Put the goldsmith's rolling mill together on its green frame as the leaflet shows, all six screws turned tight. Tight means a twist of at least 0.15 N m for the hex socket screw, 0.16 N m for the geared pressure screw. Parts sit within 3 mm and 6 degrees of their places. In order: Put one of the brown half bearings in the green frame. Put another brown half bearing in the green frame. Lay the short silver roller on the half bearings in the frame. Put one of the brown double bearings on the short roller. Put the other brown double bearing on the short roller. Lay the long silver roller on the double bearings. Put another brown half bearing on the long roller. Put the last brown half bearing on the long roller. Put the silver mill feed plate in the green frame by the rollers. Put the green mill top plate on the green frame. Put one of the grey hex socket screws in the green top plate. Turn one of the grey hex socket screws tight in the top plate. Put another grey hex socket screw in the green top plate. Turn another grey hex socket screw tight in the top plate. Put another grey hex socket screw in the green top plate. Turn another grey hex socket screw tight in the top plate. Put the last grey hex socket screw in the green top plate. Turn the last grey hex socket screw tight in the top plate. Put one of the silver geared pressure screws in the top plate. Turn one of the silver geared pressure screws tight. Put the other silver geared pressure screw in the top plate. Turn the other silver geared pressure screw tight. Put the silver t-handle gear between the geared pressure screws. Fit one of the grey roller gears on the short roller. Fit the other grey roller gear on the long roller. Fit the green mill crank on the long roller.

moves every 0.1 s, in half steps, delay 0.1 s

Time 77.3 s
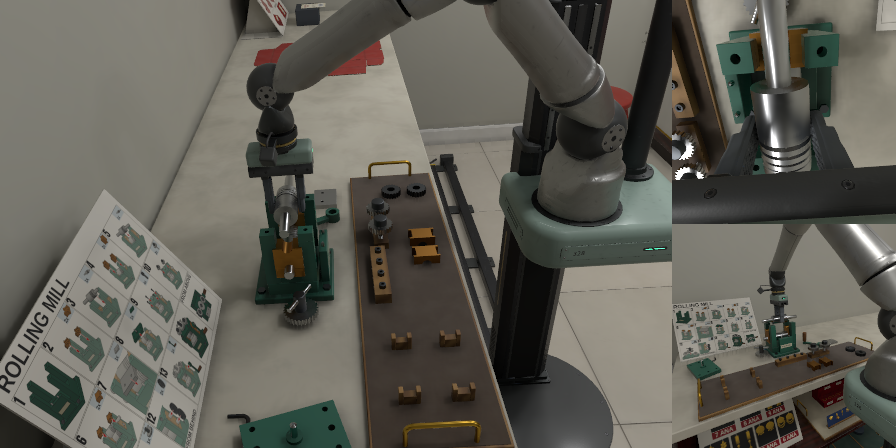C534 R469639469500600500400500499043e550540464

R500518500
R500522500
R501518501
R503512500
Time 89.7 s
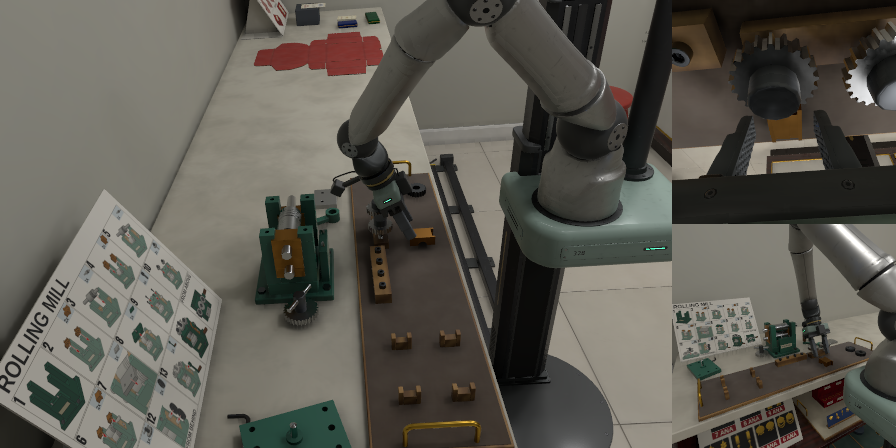C534 R528669490542591500499500600050e548545455

R506512500
R503506500
hold
hold
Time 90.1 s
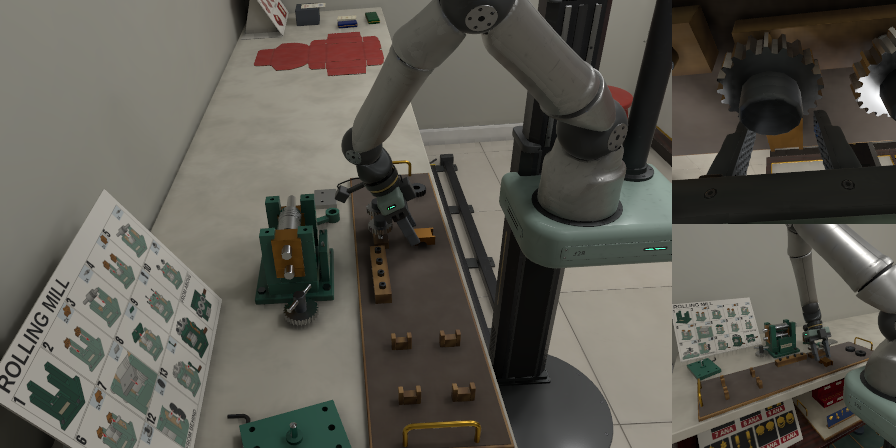C534 R530672490542591500499500600050e546547454

hold
R500498500500500500460
R500500500500500500460
R500500500500500500460
R500500500500500500490
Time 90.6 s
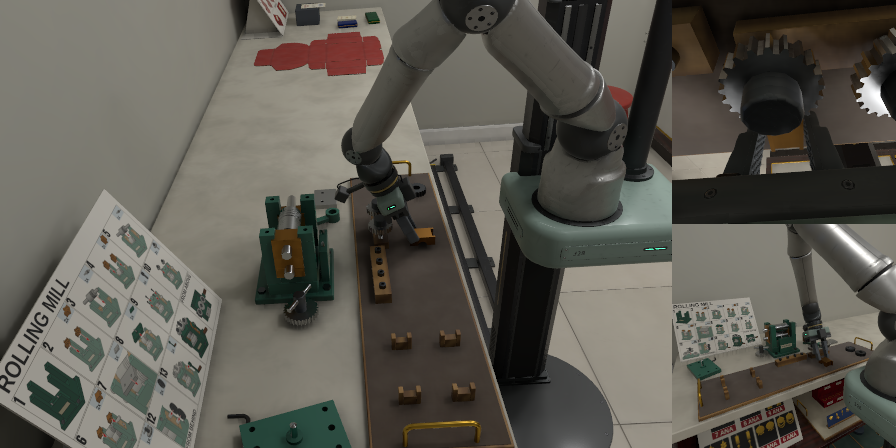C534 R530672490542591500499500600033e546547454

R500494500500500500490
R500482500500500500490
R493460498
R480436497
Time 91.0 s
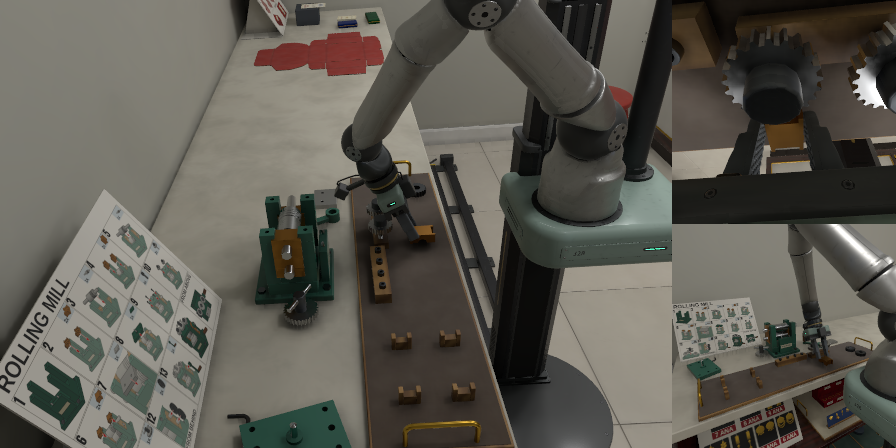C534 R530669490542591500499500600033e547546454

R463420497
R448418495
R436424492
R429432491
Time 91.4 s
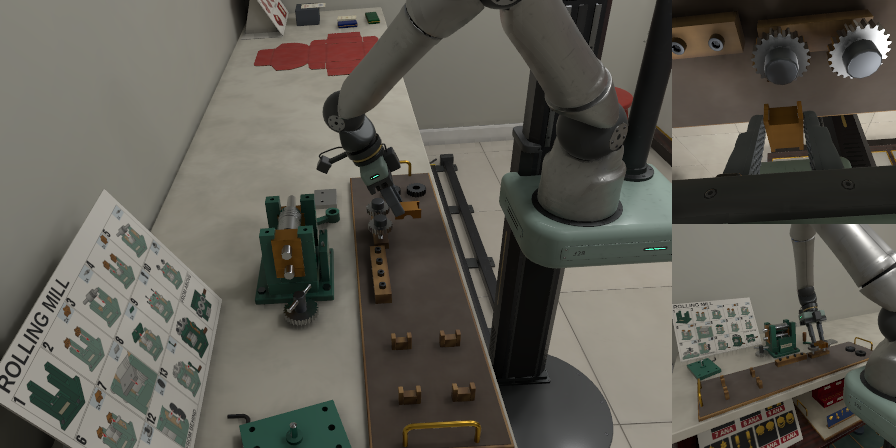C534 R520652489542591500499500600033e555539455

R422438492
R417444492
R414452489
R410458487
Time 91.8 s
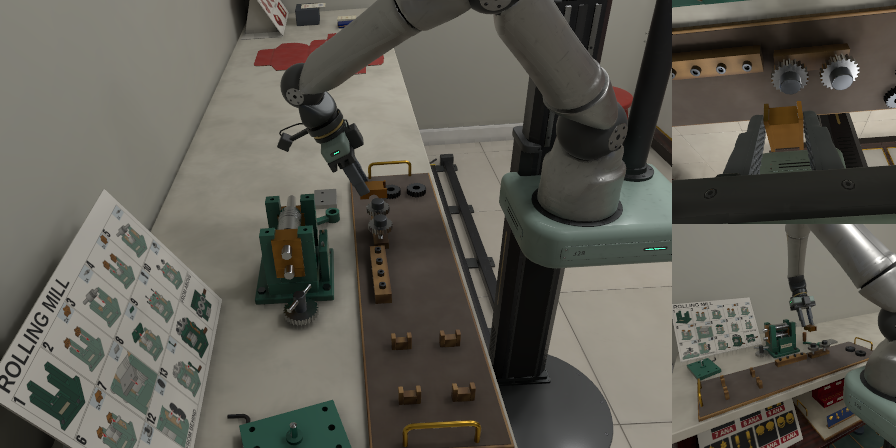C534 R503639487542591500499500600033e552541456

R407466490
R404474490
R404486487
R403500489
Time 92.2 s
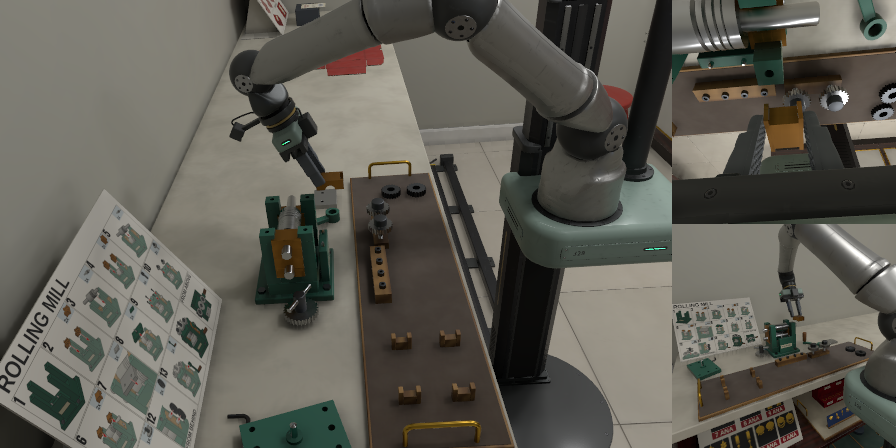C534 R482632485542591500499500600033e541550457

R415510490
R438516494
R463512494
R486506497
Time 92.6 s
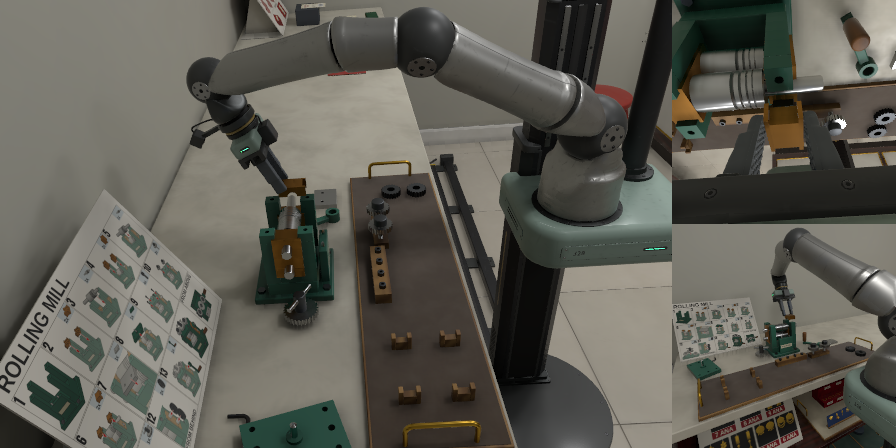C534 R466634483542591500499500600033e529564462

hold
hold
hold
R499506501500500497500
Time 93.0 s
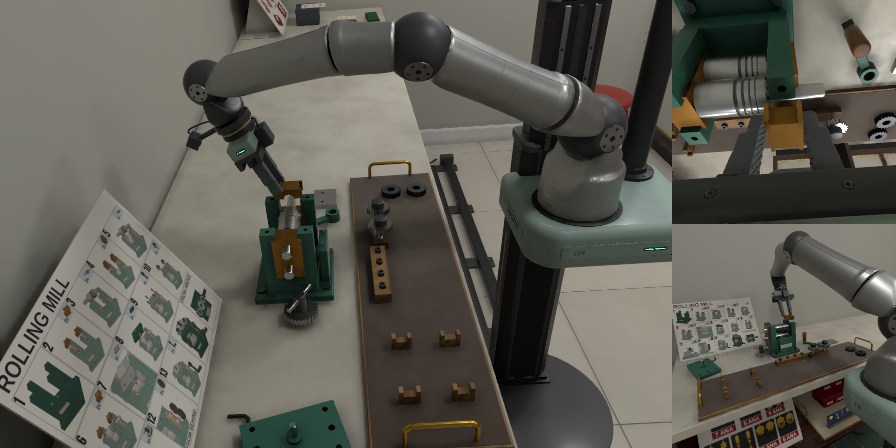C534 R465634482542591500499500600033e528566463

R499512501
R500512500500500497500
R501512499
R500518500e496512493
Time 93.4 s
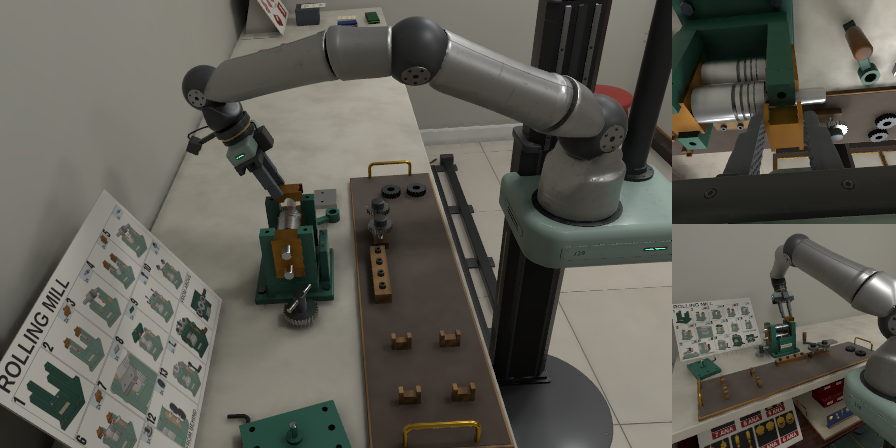C534 R465637483543590500499500600033e527568463

R500524500
R500524500
R500522500
R500516500
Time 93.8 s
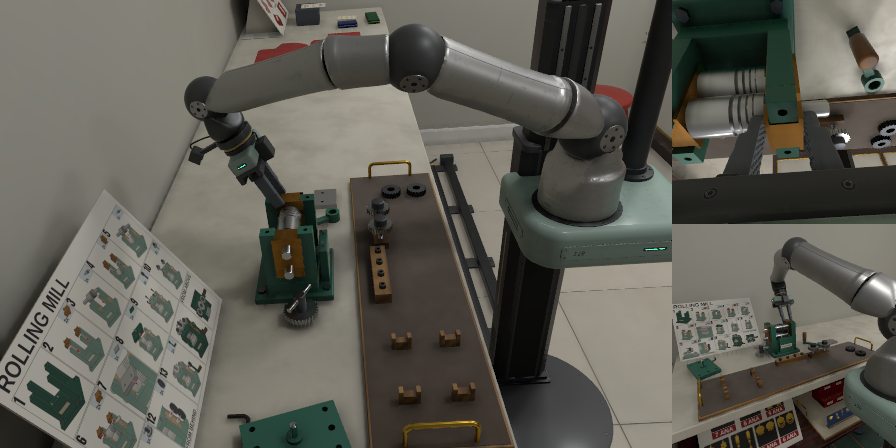C534 R465642483543590500499500600033e526570462

R500510500
hold
hold
R500502500500502500510
R500502500500502500507
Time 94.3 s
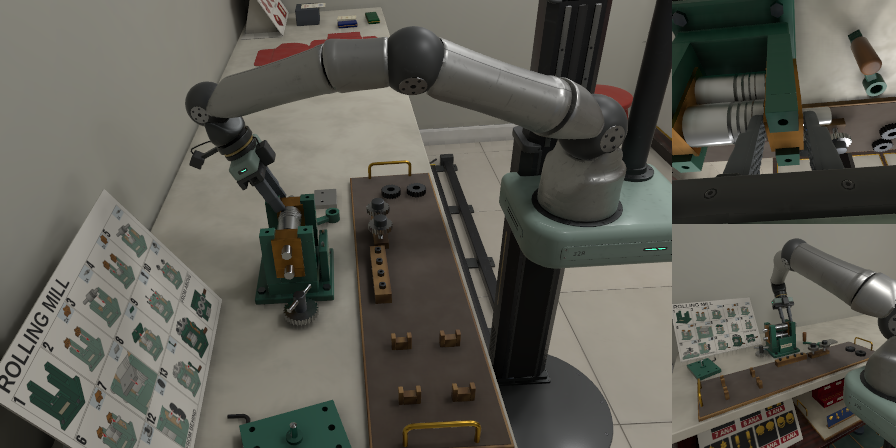C534 R465643483543590500499500600033e525571462

hold
hold
hold
hold
R501488501
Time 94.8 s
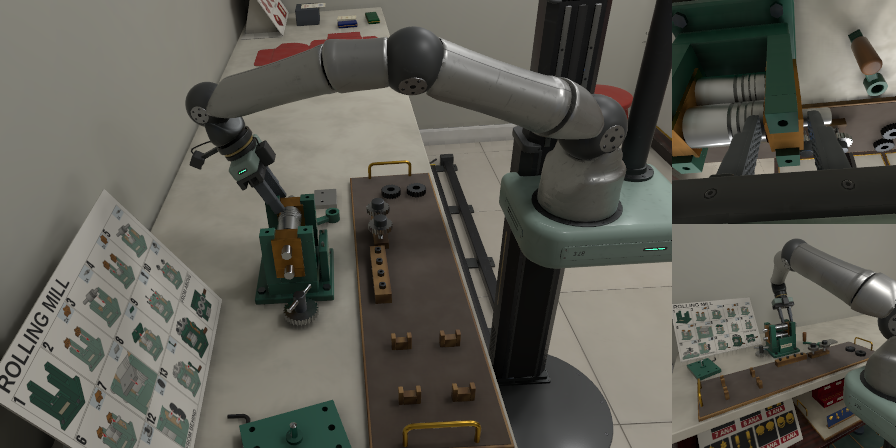C534 R465644483543590500500500600040e525571462

R503474509
R508464531500498506500
R515464558500500511511
R523474587501500516500
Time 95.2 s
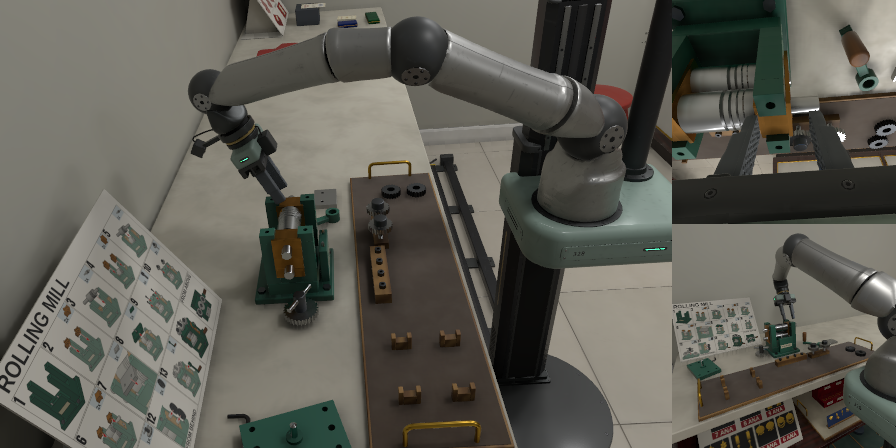C534 R466639486541591500499501600040e527568463

R524498599501500518526
R524526597501500518500
R524542594500500520516e511478523
R523554589500500520500
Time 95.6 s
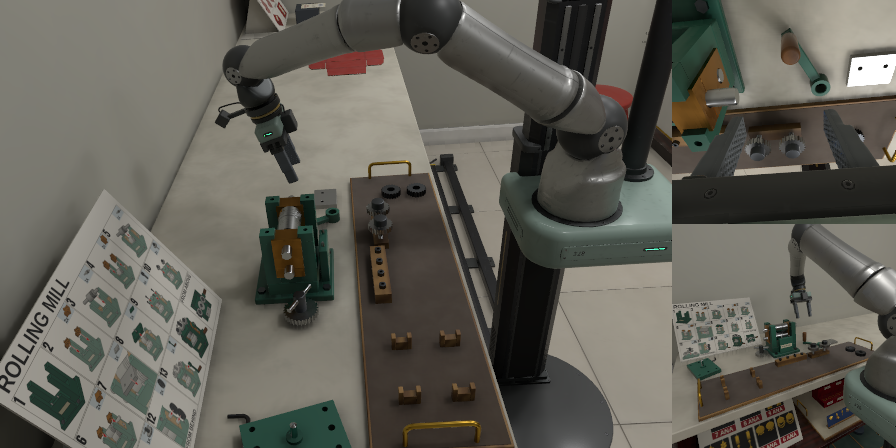C534 R471640508528596500500500600081e532558468

R520562587501500518506
R519568582501500518500
R517572575500500520500
R517576572500500520500
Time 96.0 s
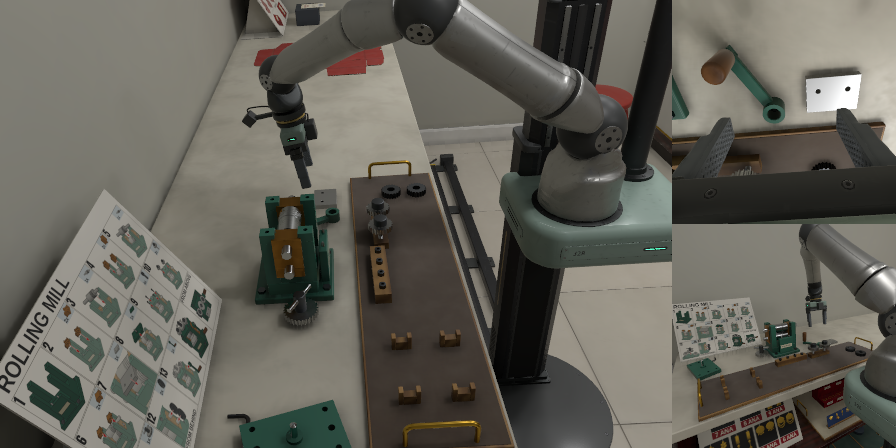C534 R476654526514599499500501600089e532556475

R517576570501500518500
R513562554501500516500
R508542537501500510500
R504520518501500507500
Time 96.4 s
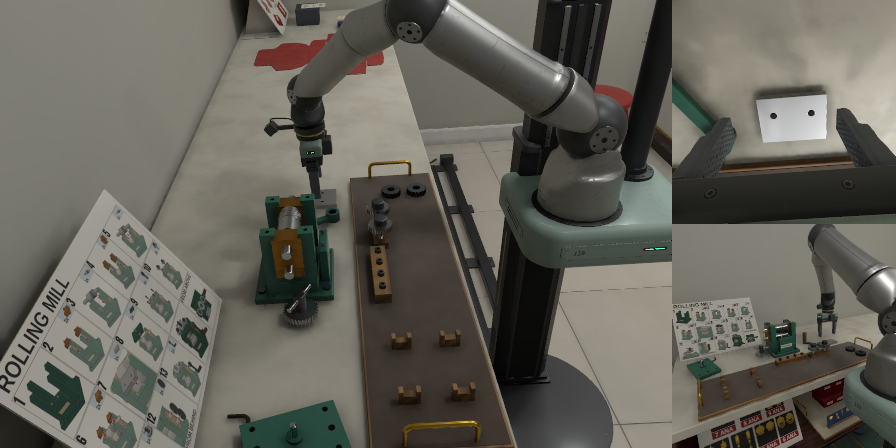C534 R479669540502600499500501600089e530559485

hold
hold
hold
hold
hold
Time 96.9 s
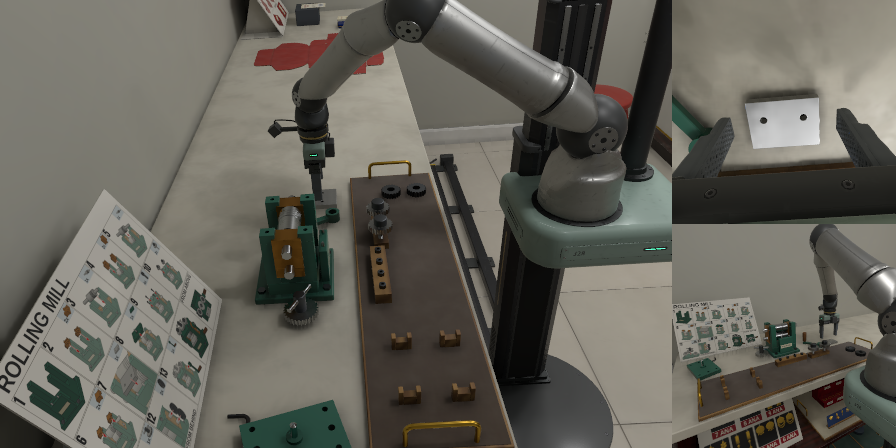C534 R479671541499600500500500600089e530559487

R501510499
R504520499
R504530499
R501534499
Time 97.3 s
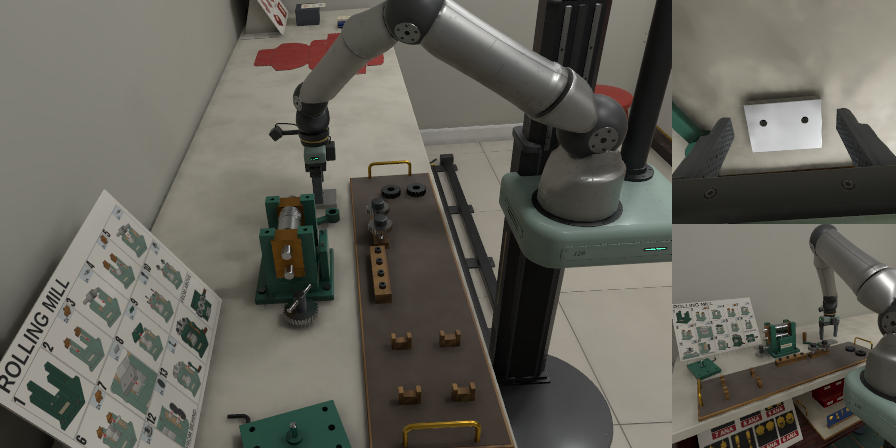C534 R480673541499600500500500600089e529560488

R500526500
R500514500
R501506499
hold
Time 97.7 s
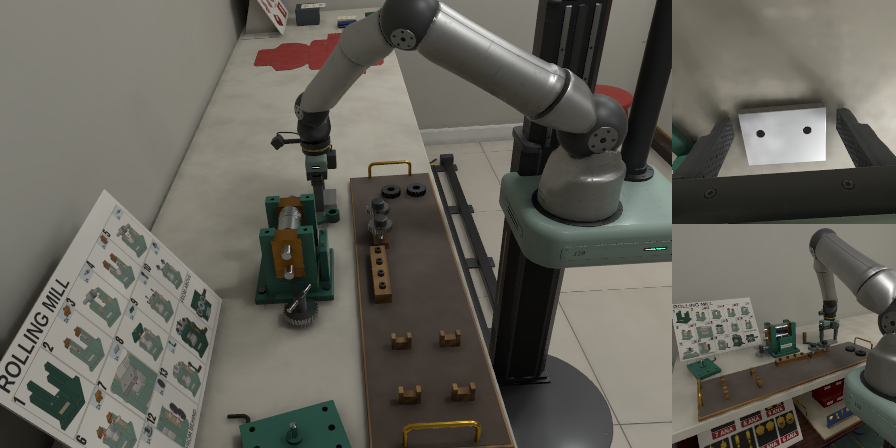C534 R480678541500600500500500600089e528562489

hold
hold
R500500500500500500460
R500500500500500500460
R500500500500500500460
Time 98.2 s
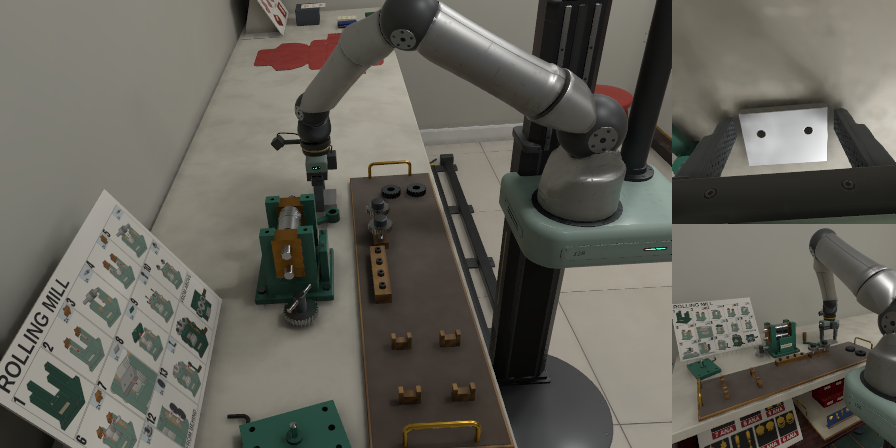C534 R480678541499600500500500600072e527562489

R500500500499500499490
R500496500499502499490
R500490497500504500490
R500474492500516500500
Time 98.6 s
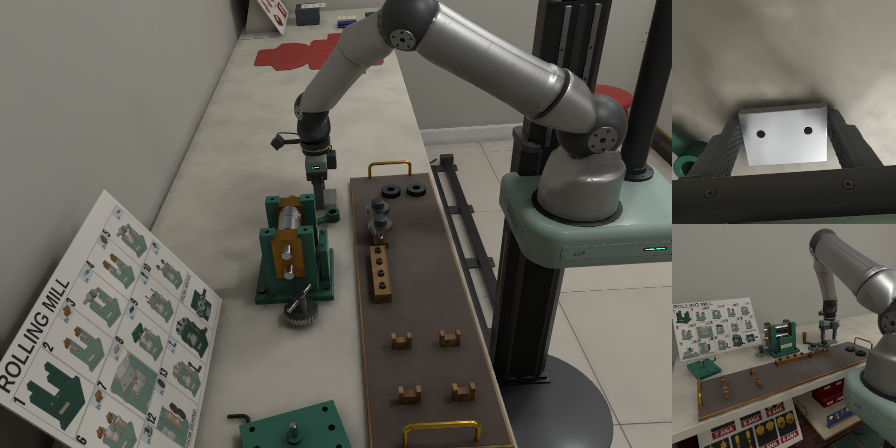C534 R480678541500600499501501600072e527563489

R502456484500532500500
R502444476500546500500e513478454
R500440469501558499500e513480445
R500440463501566499500e518478446
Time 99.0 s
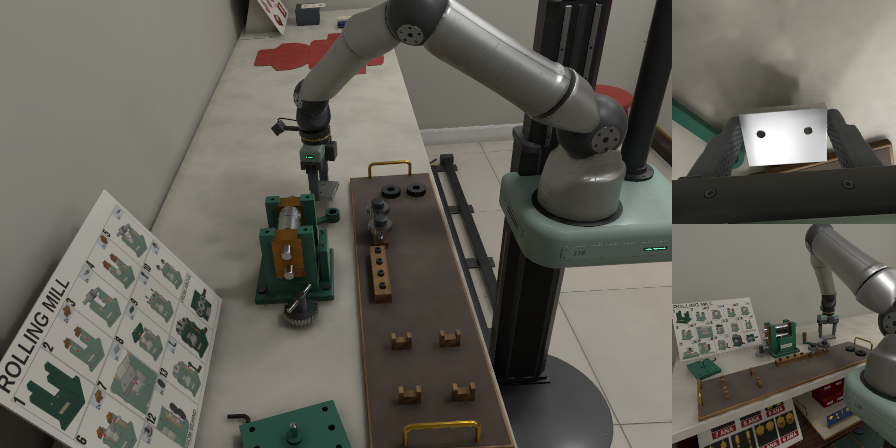C534 R480669537500600500528500596072e530559483

R503440463500568500500e520478449
R503442460500568500500
R503444458499568499500
R503446455499568499500
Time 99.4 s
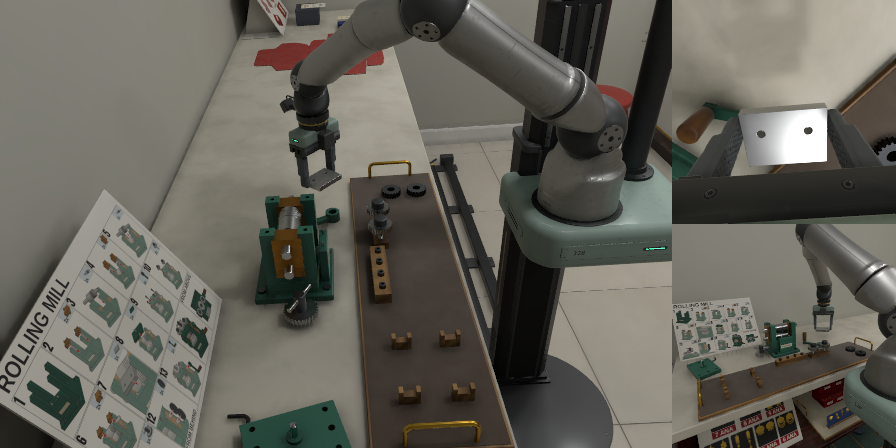C534 R481657529500600500568500574072e534554471

R503448455500568500500
R505450451500568500500
R505454448500568500500
R504458446499568499500e523500444
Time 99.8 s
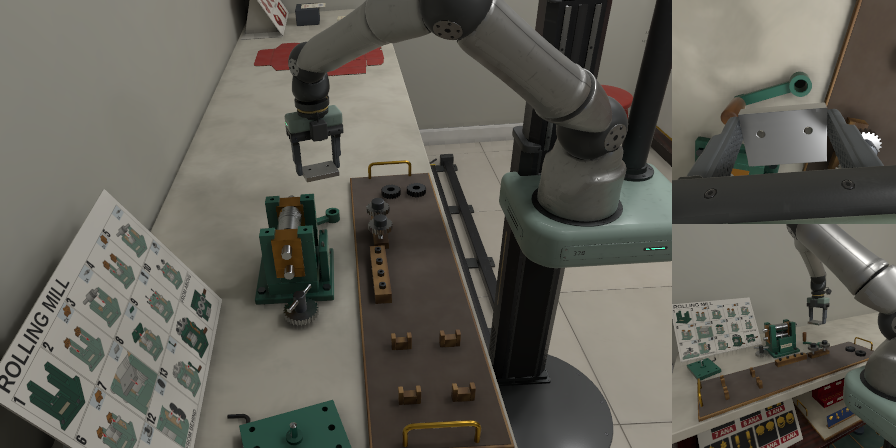C534 R482645517499600500597501524072e540550460

R504460443499568499500
R505464442501568499500
R505468439500568500500
R505472436500568500500
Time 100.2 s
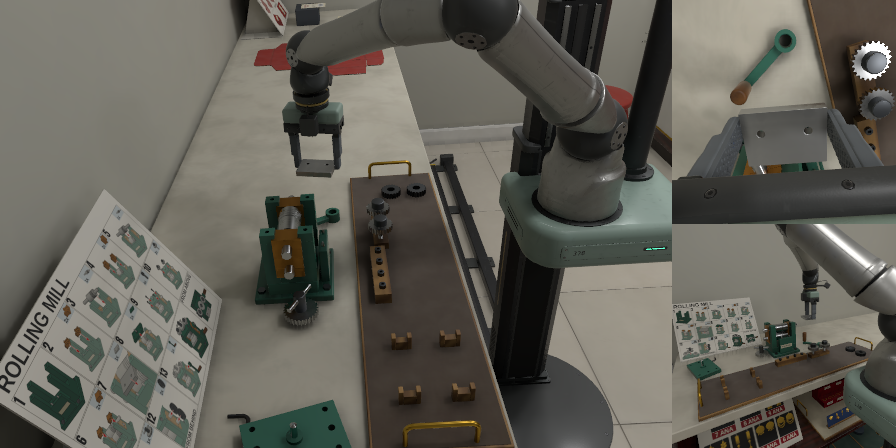C534 R483636505500600500596500472072e546550448

R505478436499568499500
R505484434499568499500e521522444
R505492434500568500500
R505498431500568500500
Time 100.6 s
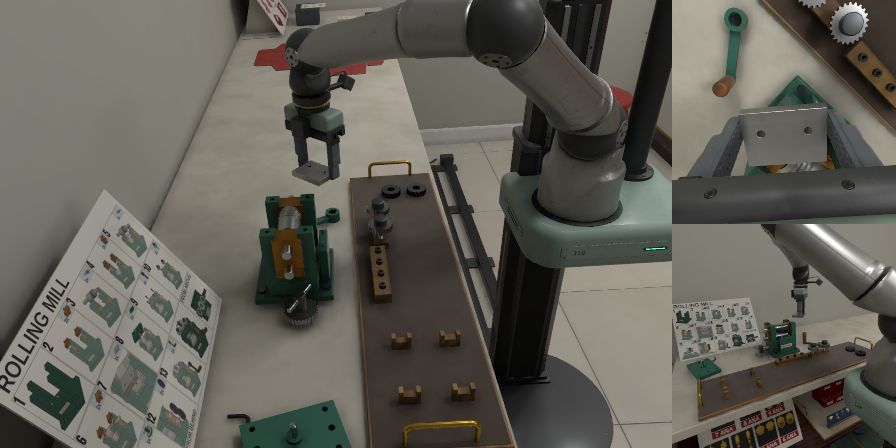C534 R484632490500600500569500428072e551553436

R505504434500568500500
R504512435500566500500
R505518436500564500500
R505516451500552500500e513534459
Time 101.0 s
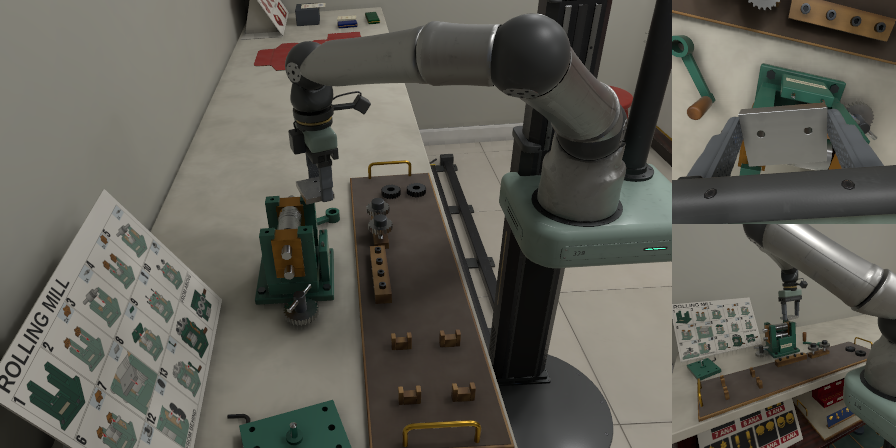C534 R485634475500600500525500403072e556559424

R503512466500536500500
R502508482500522500500
hold
hold
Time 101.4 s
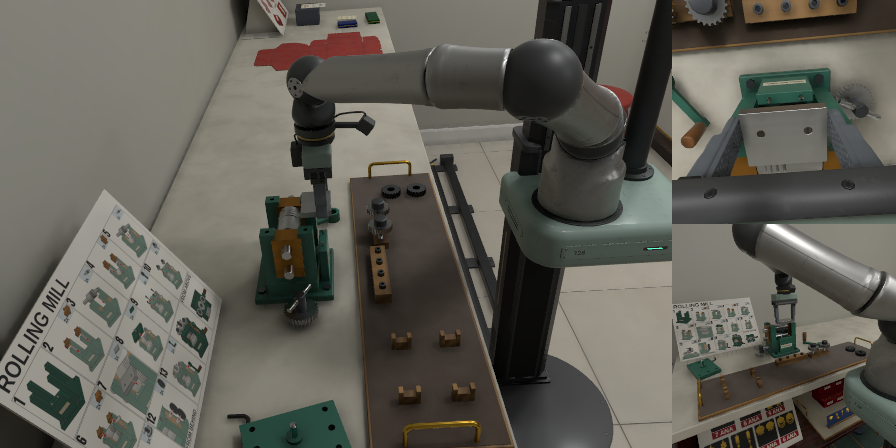C534 R486637469500600500501500400072e559565417

hold
R500512500
R500528500
R499544501500500503500
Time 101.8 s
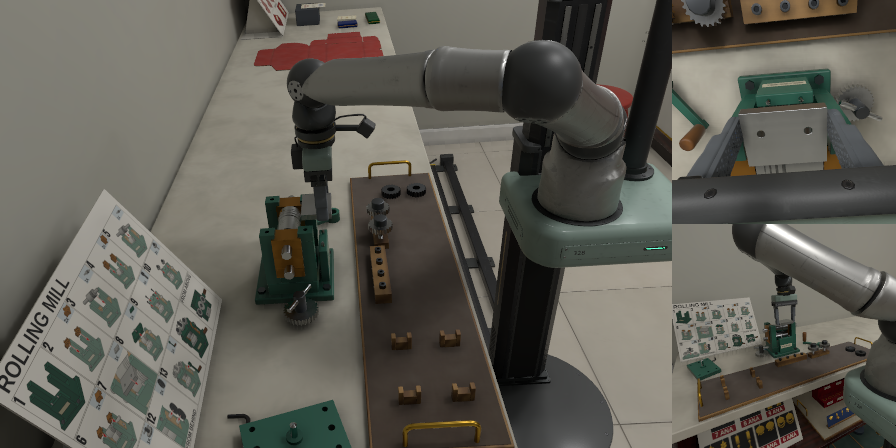C534 R486638469500600500501500400072e558565417

R500554500
R500552500
R500544500
R500528500
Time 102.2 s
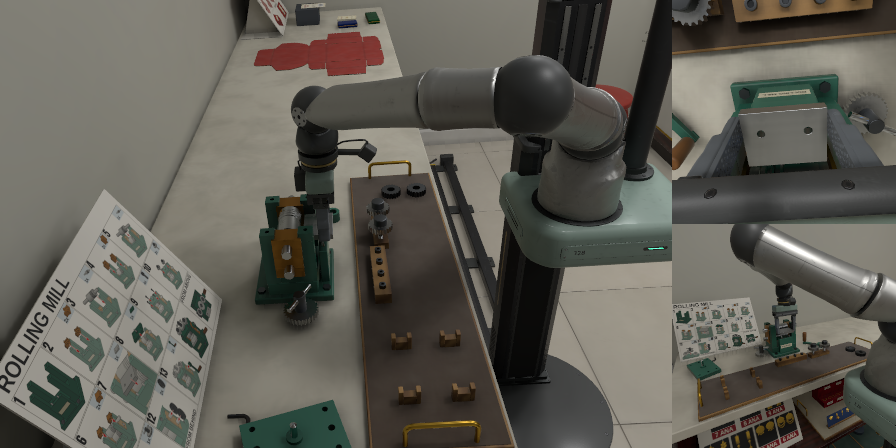C534 R485651469499600500501500400072e556569416

R500516500e496516496
R500510500e496514496
R500508500e496508499
R500508500e497502500
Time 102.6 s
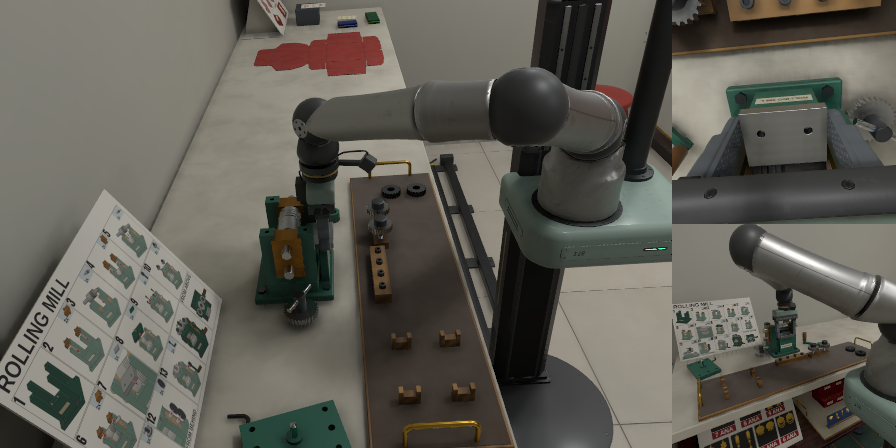C534 R485655469499600500501500400072e555573415

R500508500
hold
hold
R501502499499500499510
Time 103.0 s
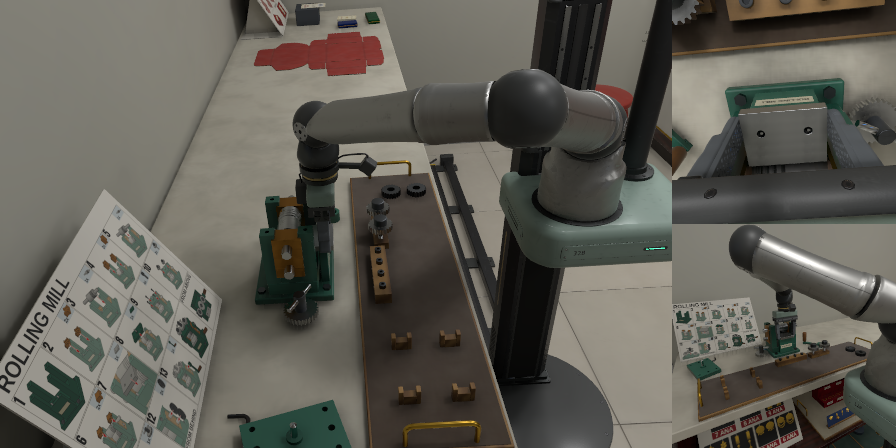C534 R485656469499600500501500400072e554573415

R500502500499500499507
hold
R500500500
hold
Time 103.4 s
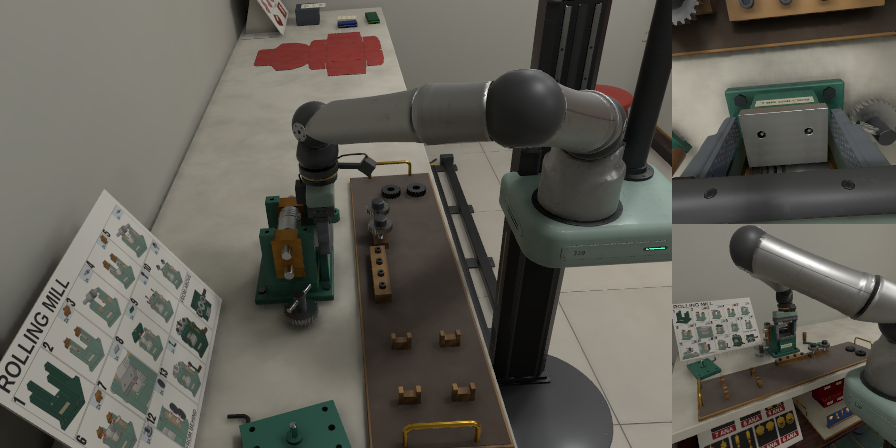C534 R485656469500600500501500400079e554573415

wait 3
R500490500
R500478500
R500462500
R500450500
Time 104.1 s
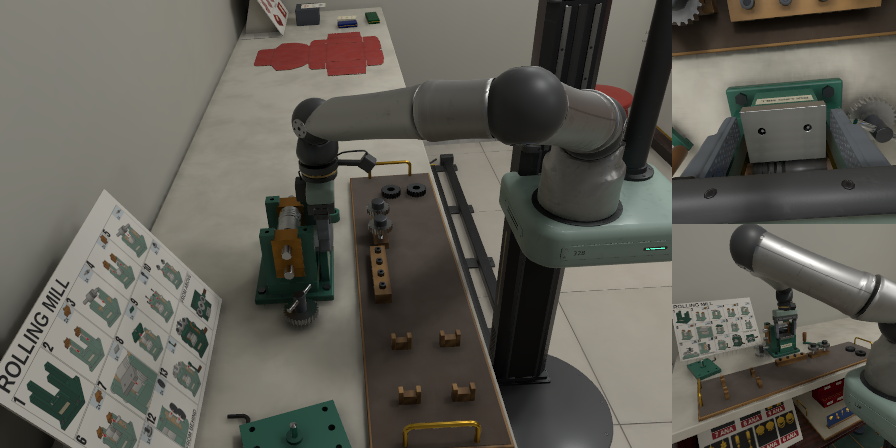C534 R485654469500600500501500400079e555572416

R500442497500498500500
R499442490500492500500
R496450476500474500500e521480499
R494462456500454500500
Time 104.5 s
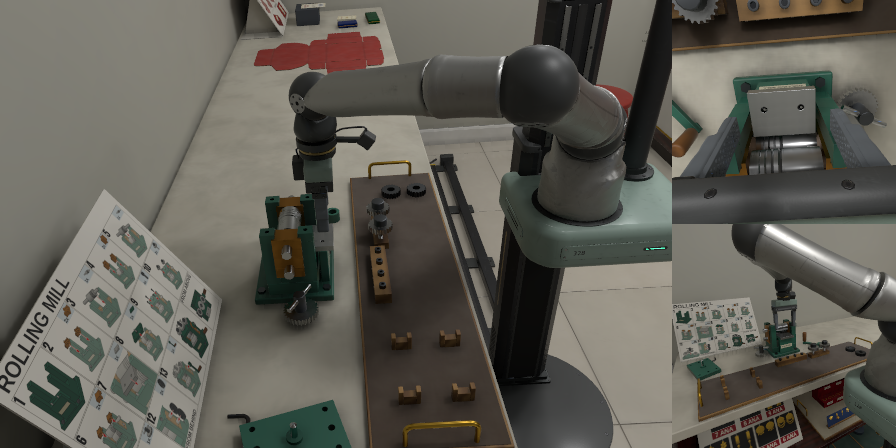C534 R485642468499600500503500400079e558566417

R492476438500436500500
R491486425500424500505
R490496418500420500500
R488504416500418500507e518492493
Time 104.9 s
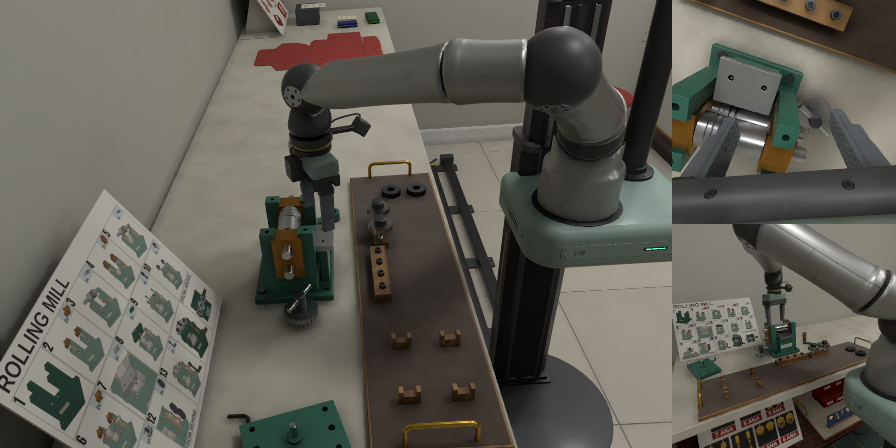C534 R484636455500600500547500412082e564561416

R490512421500418500500e513498493
R490518421500420500506e509498497
R490520421500420500500e506502497
R490522421499418501506e500504497
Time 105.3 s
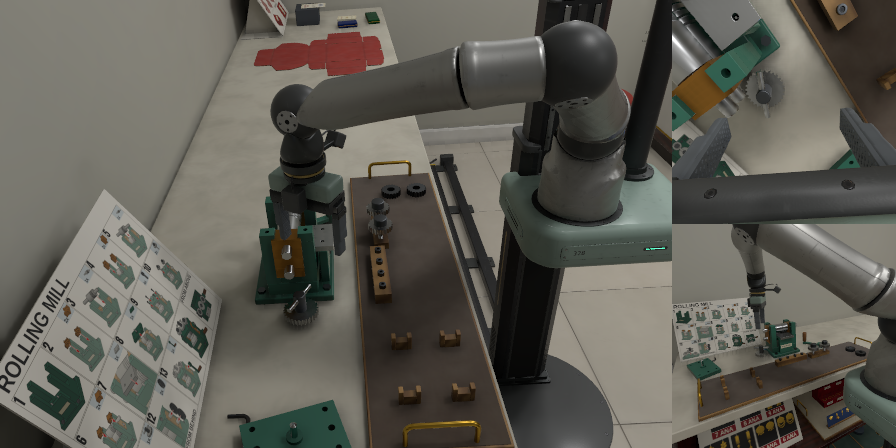C534 R481638437500600500590500456095e567560415

R490528421499418501500e496508496
R490530423500420500509e492510497
R491530425500420500500e489512497
R491532425500418500500e487516496
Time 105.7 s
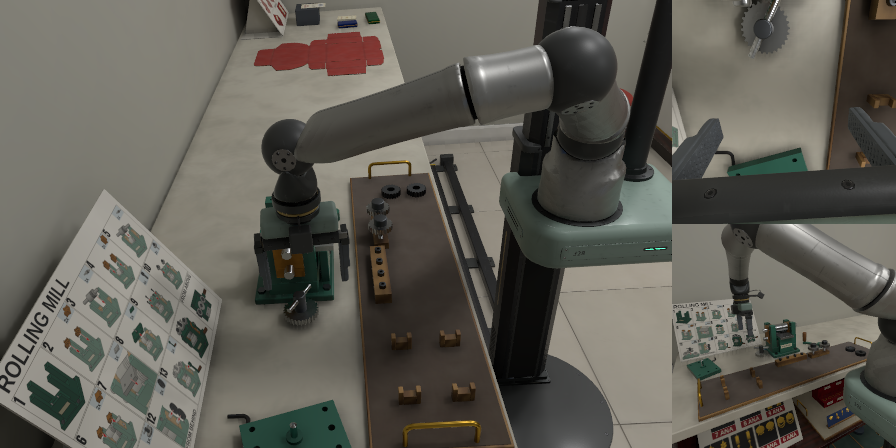C534 R479644420500600500598500517110e566562415

R491534425500418500500e485522493
R488534425499420499500e483526494
R490532426497420500500e480528494
R491532425499418501500
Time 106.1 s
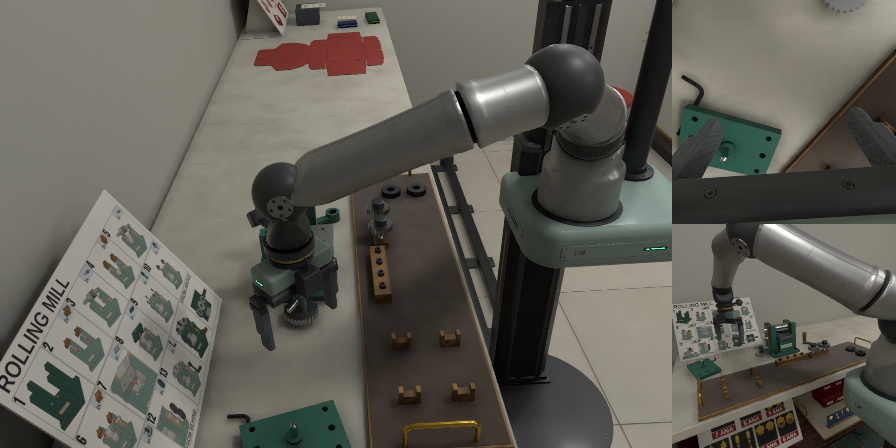C534 R477651403500600500570500572110e563567413

R491532425499418501500
R490532423500420500500
R488528428500424500500
R491524431499428501500
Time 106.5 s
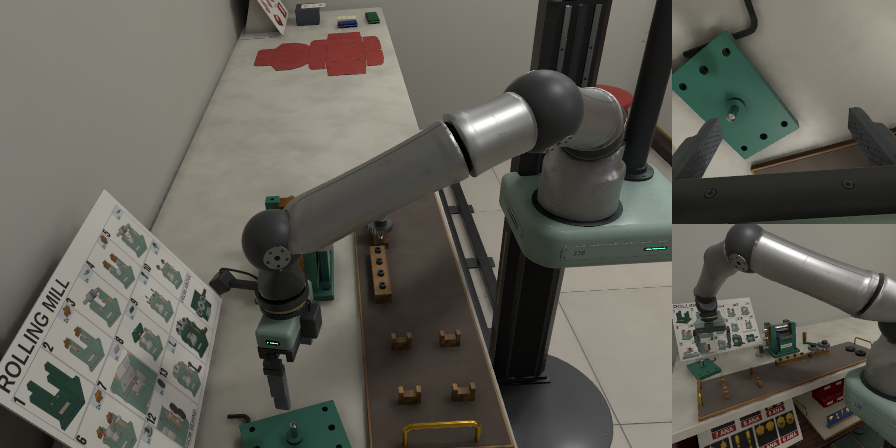C534 R475658387500600500514500599110e558574412

R494516448499446501500
R498510466500466500500
R497504486500482500500
R499502496
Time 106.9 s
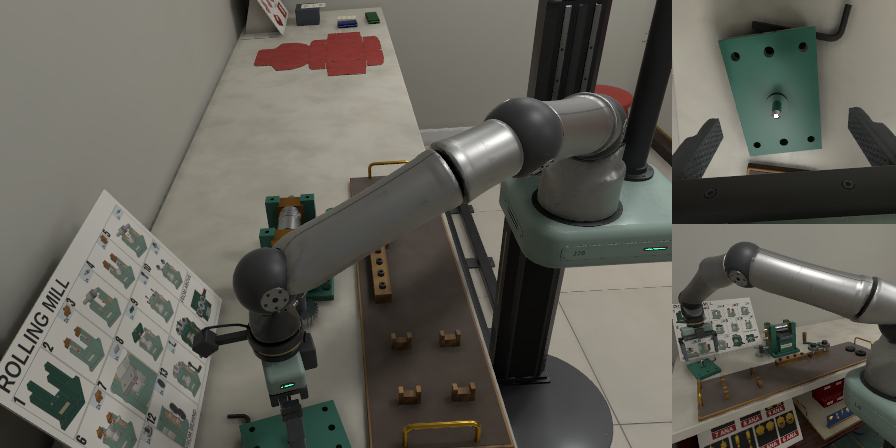C534 R473662375500600500473500596110e553582412

hold
hold
R506502497499502504500
R509504494498500507500
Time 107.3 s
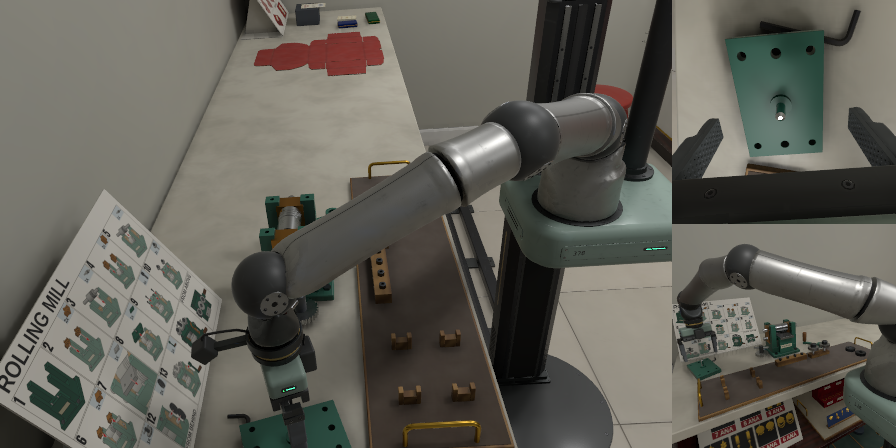C534 R473662374499600500470500595110e553582412

R507514496498500507500
R500528500
R499540501
R497544500e493530490
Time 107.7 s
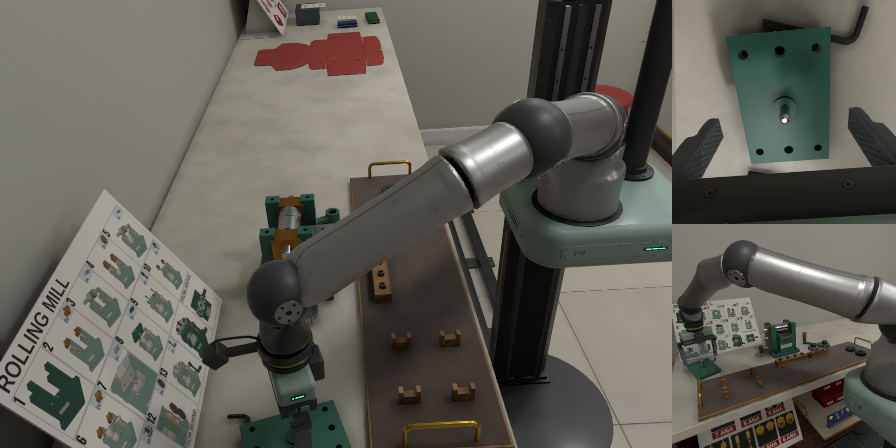C534 R474667374496600499470499596110e556581410

R497544500
R499540499
R499530501
R500518500
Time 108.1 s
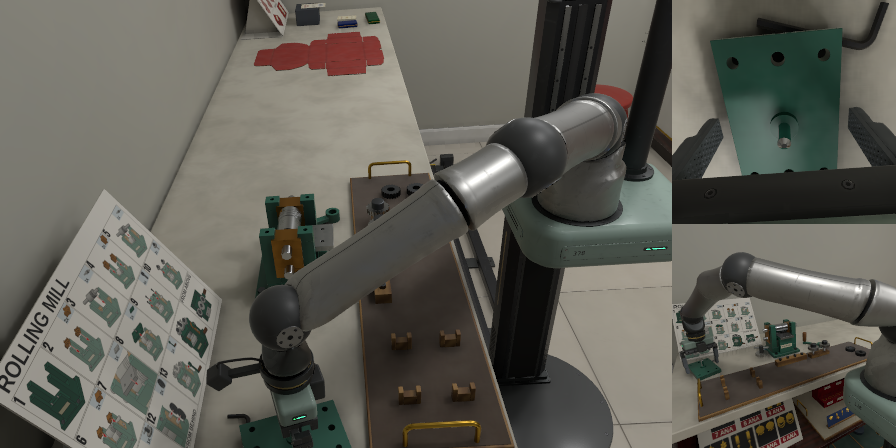C534 R474676374496600499470499596110e554586409

hold
R500502500
R500500500
hold
R500500500500500500460
R500500500500500500460
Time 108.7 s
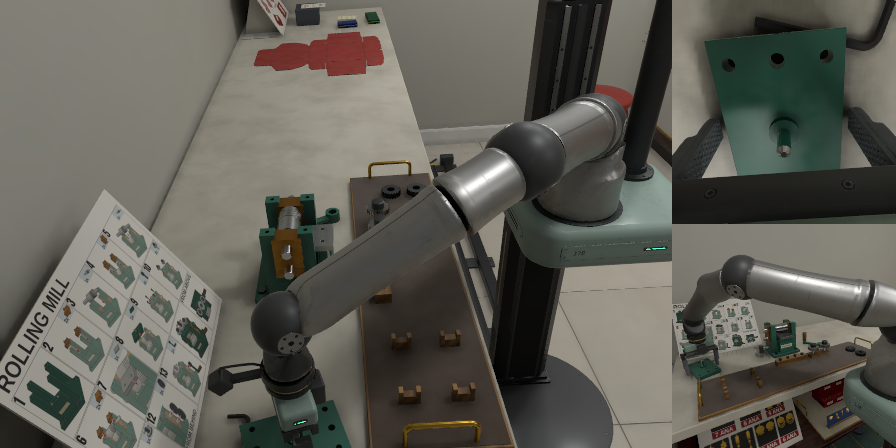C534 R474677374496600499470499596110e554588409

R500500500500500500460
R500500500500500500490
R500498500500500500490
R500490506500498500490
R500478514501494499500
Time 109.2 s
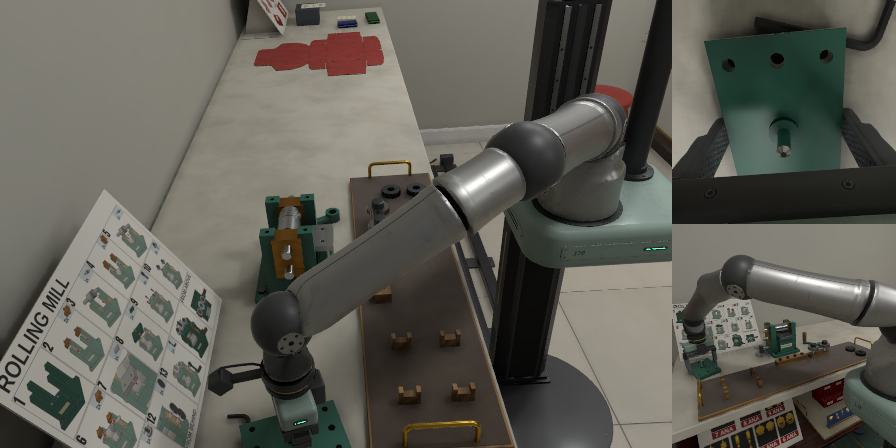C534 R474677374496600499470499596094e554588409

R498456538501484499500
R495434561500476500500
R495414578499470501500
R496416582499466499500
